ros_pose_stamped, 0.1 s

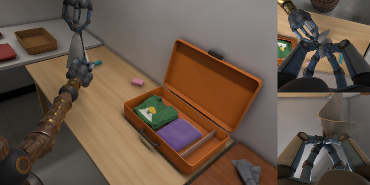R 684 78 234, 67 74 -7, -37 42 83, 5, tips 0 -13 174, 11 2 173, 2 12 172, -11 -3 172. L 667 134 420, -24 -5 -97, -82 54 17, 5, tips 0 13 174, 12 -1 174, 3 -12 174, -10 3 173. Base. Camera 248 -861 850, 52 59 -61, 79 -61 8
right_pose: {position: {x: 0.6837, y: 0.0784, z: 0.2345}, orientation: {x: 0.053, y: 0.731, z: 0.536, w: 0.419}}
right_gripper: {position: 0.0050}
right_thumb: {thumb_x: 0.0000, thumb_y: -0.0130, thumb_z: 0.1738}
right_index: {index_x: 0.0112, index_y: 0.0016, index_z: 0.1729}
right_middle: {middle_x: 0.0020, middle_y: 0.0117, middle_z: 0.1723}
right_ring: {ring_x: -0.0107, ring_y: -0.0033, ring_z: 0.1720}
left_pose: {position: {x: 0.6669, y: 0.1341, z: 0.4199}, orientation: {x: 0.478, y: -0.870, z: -0.033, w: 0.117}}
left_gripper: {position: 0.0052}
left_thumb: {thumb_x: 0.0000, thumb_y: 0.0131, thumb_z: 0.1744}
left_index: {index_x: 0.0125, index_y: -0.0014, index_z: 0.1737}
left_middle: {middle_x: 0.0026, middle_y: -0.0117, middle_z: 0.1741}
left_ring: {ring_x: -0.0102, ring_y: 0.0026, ring_z: 0.1730}
base: {forward: 0.0000, left: 0.0000, turn_left: 0.000}

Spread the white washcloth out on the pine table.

right_pose: {position: {x: 0.6838, y: 0.0783, z: 0.2343}, orientation: {x: 0.053, y: 0.731, z: 0.536, w: 0.419}}
right_gripper: {position: 0.0003}
right_thumb: {thumb_x: 0.0000, thumb_y: -0.0012, thumb_z: 0.1661}
right_index: {index_x: -0.0088, index_y: 0.0002, index_z: 0.1590}
right_middle: {middle_x: 0.0001, middle_y: -0.0069, middle_z: 0.1598}
right_ring: {ring_x: 0.0072, ring_y: -0.0002, ring_z: 0.1592}
left_pose: {position: {x: 0.6670, y: 0.1342, z: 0.4201}, orientation: {x: 0.479, y: -0.869, z: -0.033, w: 0.117}}
left_gripper: {position: 0.0000}
left_thumb: {thumb_x: 0.0000, thumb_y: 0.0002, thumb_z: 0.1658}
left_index: {index_x: -0.0088, index_y: -0.0001, index_z: 0.1598}
left_middle: {middle_x: 0.0003, middle_y: 0.0101, middle_z: 0.1589}
left_ring: {ring_x: 0.0090, ring_y: -0.0004, ring_z: 0.1597}
